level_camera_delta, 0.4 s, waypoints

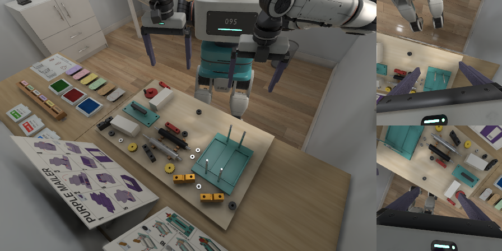R -87 384 572, 0 100 0, -98 0 22, 128. L 196 420 473, 0 100 0, 98 0 -22, 128. Base. Camera 681, -4 81 59, 100 5 0

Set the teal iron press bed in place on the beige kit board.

R500499502500500500500 L500499502500500500500 B542500498
